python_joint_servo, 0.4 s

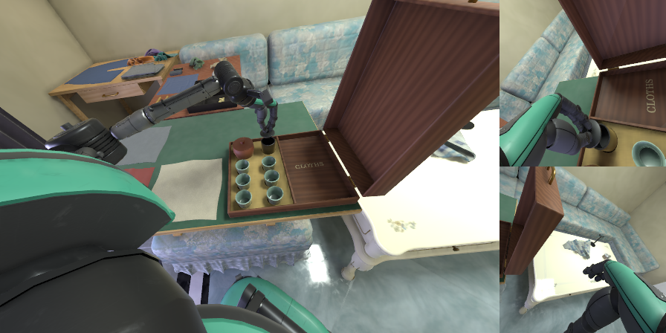R joints 92 63 -37 125 -101 109 -129, 438 -235 1113, 0 0 -100, 100 0 0, 96, tips 15 -12 123, 21 106 124, 4 106 125, -13 107 122, -28 104 102. L joints 55 70 -41 111 64 -64 24, 552 297 877, 0 -1 -100, -98 20 0, 4, tips 15 -36 125, 24 -53 125, 7 -58 126, -10 -43 56, -22 -42 51. Torso joints 184. Base. Head 35 40. Camera 155 49 1225, 49 44 -75, 56 -82 -12
right.servo_j([1.605, 1.095, -0.640, 2.180, -1.765, 1.903, -2.257])
right.gripper.move(0.096)
right.move_thumb(0.015, -0.012, 0.123)
right.move_index(0.021, 0.106, 0.124)
right.move_middle(0.004, 0.106, 0.125)
right.move_ring(-0.013, 0.107, 0.122)
right.move_little(-0.028, 0.104, 0.102)
left.servo_j([0.960, 1.224, -0.715, 1.936, 1.117, -1.122, 0.419])
left.gripper.move(0.004)
left.move_thumb(0.015, -0.036, 0.125)
left.move_index(0.024, -0.053, 0.125)
left.move_middle(0.007, -0.058, 0.126)
left.move_ring(-0.010, -0.043, 0.056)
left.move_little(-0.022, -0.042, 0.051)
torso.move(0.184)
base.move(0.000, 0.000, 0.000)
head.move(0.611, 0.697)

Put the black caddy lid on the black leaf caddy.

right.servo_j([1.604, 1.096, -0.640, 2.180, -1.765, 1.902, -2.257])
left.servo_j([0.942, 1.217, -0.725, 1.931, 1.101, -1.098, 0.419])
left.gripper.move(0.000)
left.move_thumb(0.015, -0.054, 0.119)
left.move_index(0.022, -0.047, 0.123)
left.move_middle(0.006, -0.046, 0.120)
left.move_little(-0.021, -0.041, 0.051)
head.move(0.612, 0.695)
